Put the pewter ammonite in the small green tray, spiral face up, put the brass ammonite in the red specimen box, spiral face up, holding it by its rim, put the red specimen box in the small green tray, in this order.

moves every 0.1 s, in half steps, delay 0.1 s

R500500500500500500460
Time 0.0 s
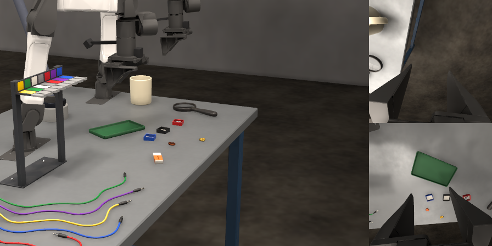C517 R447609711500600500525500597075 L483609842500600501524499597075

R513506507500500500460
R534514516500500498460
R560526530497500494467
R583536539497498490500
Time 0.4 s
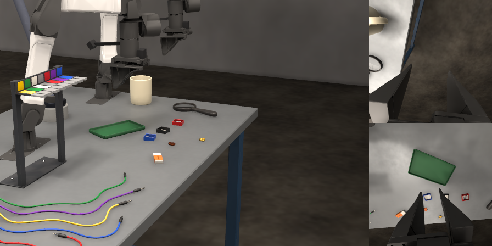C517 R453611713501600500525500597026 L483609842500600501524499597075

R598544547496498484500
R602546549496498482500
R604548551494496479500
R605552553493496477500
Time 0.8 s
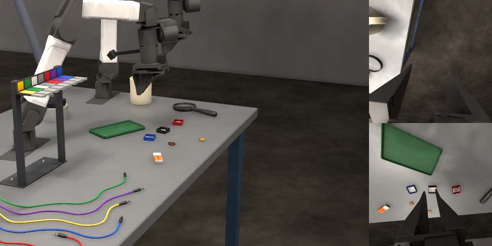C517 R472619722512599497523500597021 L483609842500600501524499597075

R602554551493496475500
R600558547493496475500
R589558542493496477500
R578558535494496479500
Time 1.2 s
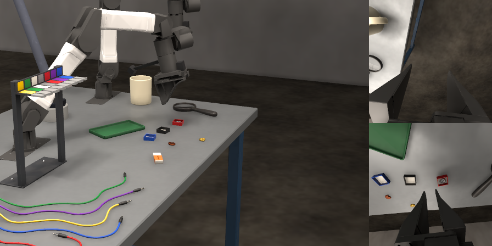C517 R488628730526596493521501598021 L483609842500600501524499597075

R555550526496498484500
R534542516497498490500
R519530508
R508516503
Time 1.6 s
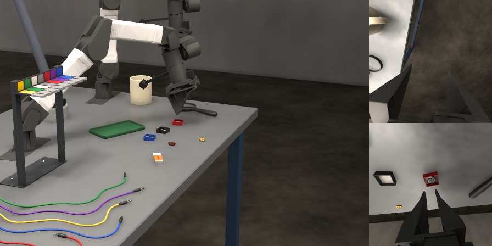C517 R498638735535593491520502598021 L483609842500600501524499597075

hold
hold
R500504500
R500512504
R500520504498500498500
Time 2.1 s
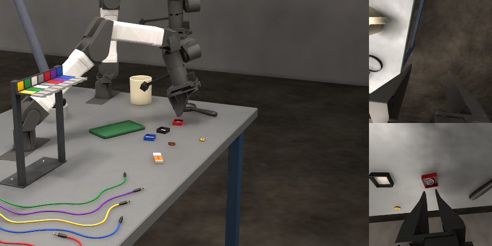C517 R498639735535593491520502598021 L483609842500600501524499597075

R500518504
R498514502
hold
hold
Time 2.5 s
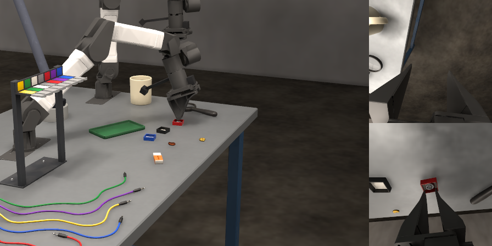C517 R498642736536593491520502598021 L483609842500600501524499597075

hold
R502504502
R502508502
R502512502
R502514500
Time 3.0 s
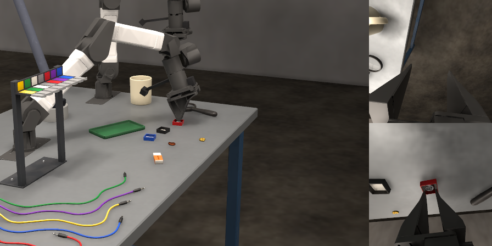C517 R498642736536593491519502598021 L483609842500600501524499597075

R500512500
R500510500
R500508500
hold
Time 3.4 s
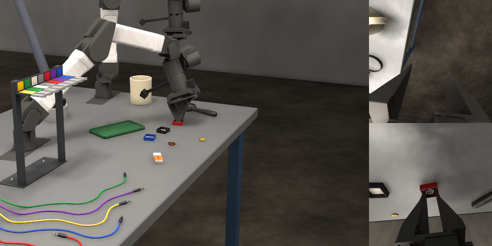C517 R498644736536593491520502598020 L483609842500600501524499597075

hold
R500502500500500500493
hold
R500504500
hold
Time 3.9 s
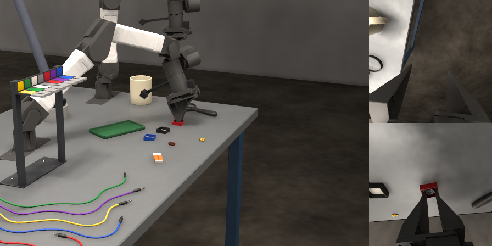C517 R498644736536593491519502598019 L483609842500600501524499597075

R500496500
R500484500
R494468499
R485454496
R460448488
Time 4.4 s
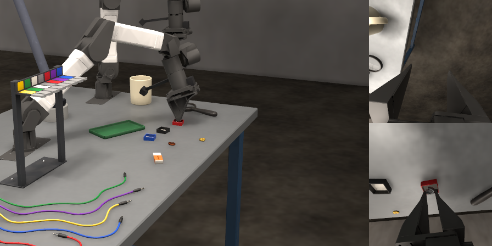C517 R497641736536593491519502598019 L483609842500600501524499597075

R431452478
R406466466
R393482462
R389498460
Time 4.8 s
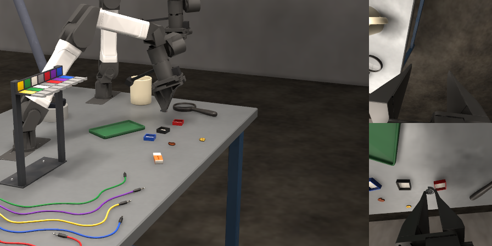C517 R481633730536593491519502598019 L483609842500600501524499597075

R387508458
R397518461
R412526468
R435530477
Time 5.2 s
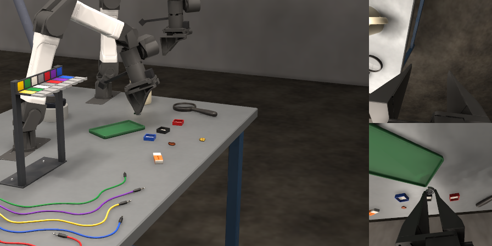C517 R464635724536593491519502598019 L483609842500600501524499597075

R458530485
R477524491
R489514495
hold
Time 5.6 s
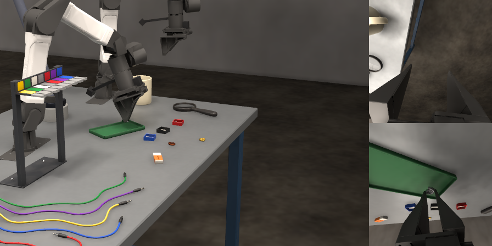C517 R456640722536593491519502598019 L483609842500600501524499597075

hold
hold
R500508500
R500516500500500500500
R502520500500500502500
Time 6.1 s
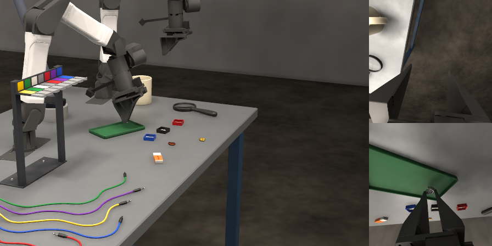C517 R456641721536593491519502598019 L483609842500600501524499597075

R500522500
R500516500
hold
hold
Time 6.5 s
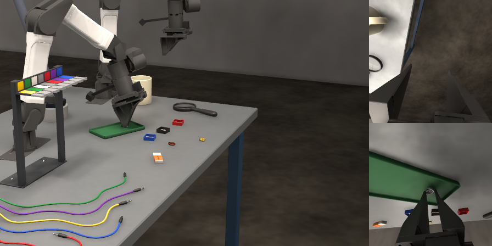C517 R456644721535593491519502598019 L483609842500600501524499597075

R500502500500500500513
hold
hold
hold
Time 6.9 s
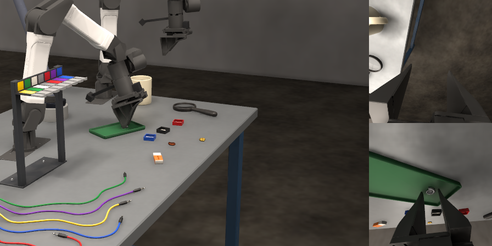C517 R456644721535593491519503598032 L483609842500600501524499597075

R500498502
R500486502
R506472499500498500500
R525454491502484498500
R550446480502466496500
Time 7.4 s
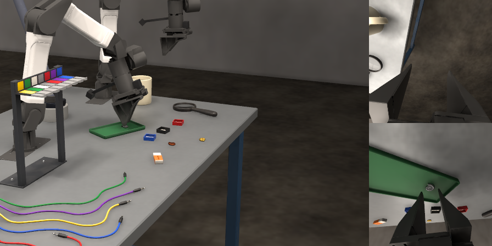C517 R457641721535593491518502598032 L483609842500600501524499597075

R579450467501448494500
R602460458501432494500
R615472453503424492500
R619482452503420492500
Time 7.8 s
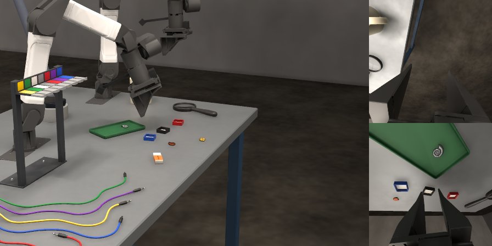C517 R472632715539592506483501598032 L483609842500600501524499597075

R619490452505420491500
R619496452507420491500
R617504451507422491500
R615512451507422493500
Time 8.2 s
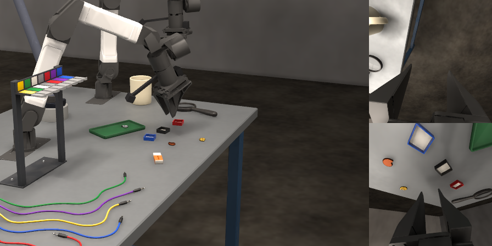C517 R494631706535589529436500577032 L483609842500600501524499597075

R602520456508430497500
R584526462506440497500
R557530471506458499500
R534530482504474500500
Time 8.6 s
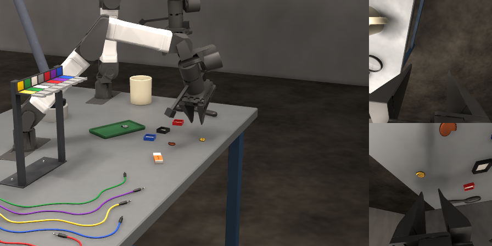C517 R513634698522587545409501542032 L483609842500600501524499597075

R517522492
R508512497500494500500
hold
hold
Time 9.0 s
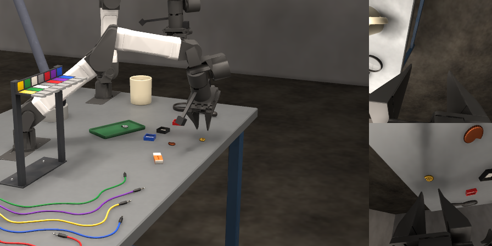C517 R516638697517586548406500534032 L483609842500600501524499597075

R500514504
R501528506
R499536506502502502500
R499534506
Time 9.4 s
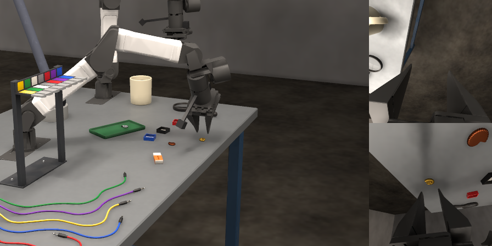C517 R516641697517586548406500534032 L483609842500600501524499597075

R498528504
R500522502
R500514502500500500500
hold
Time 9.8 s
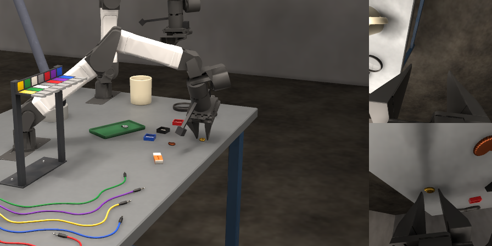C517 R516646698517586548406499535032 L483609842500600501524499597075

hold
R500504500500500500480
hold
hold
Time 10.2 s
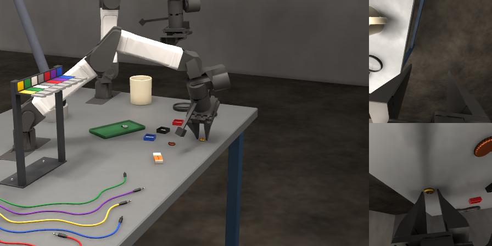C517 R516646698517586548406499535018 L483609842500600501524499597075

hold
R500500500
R500486500500500500493
R498470504
R487450528500498500500
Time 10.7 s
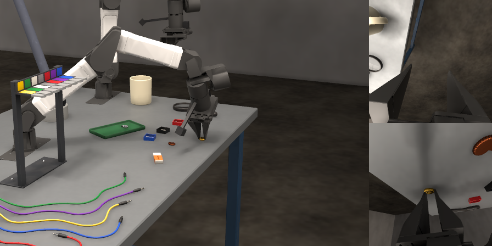C517 R516643698517586548406499535017 L483609842500600501524499597075

R474438553500494500500
R457442583500490500500
R447458603500488500500
R440476615498488500500
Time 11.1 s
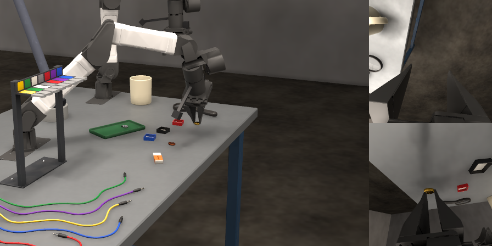C517 R511634709515586549405499531017 L483609842500600501524499597075

R441490617498488500500
R448506607500488500500
R454516594500490500500
R469524564500492498500
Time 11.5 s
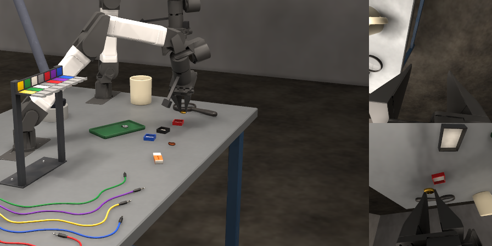C517 R499634732510586550402499522017 L483609842500600501524499597075

R482526538
R492518519500498500500
hold
R500502502
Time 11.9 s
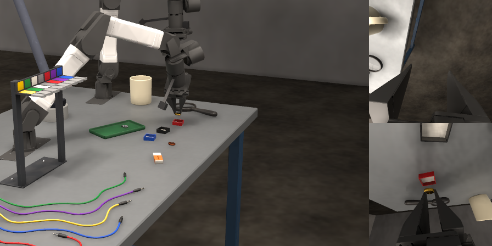C517 R497637737510586550402500520017 L483609842500600501524499597075

hold
R500504500
R502514500
R502524498
R502524498
R502518500
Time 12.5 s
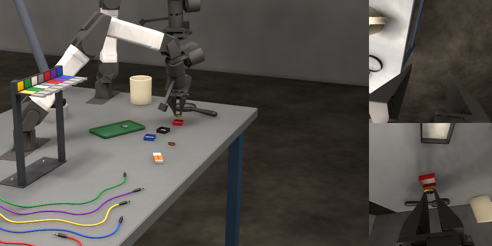C517 R497639737510586550402499520017 L483609842500600501524499597075

hold
hold
hold
R502506498
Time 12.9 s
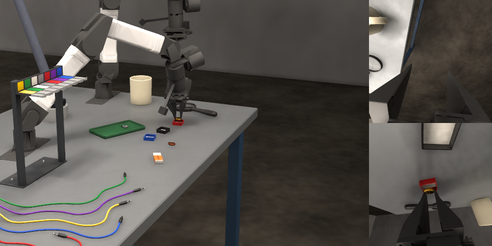C517 R497641737510586550402499520017 L483609842500600501524499597075

R502512498
R502514498
R502512500
hold
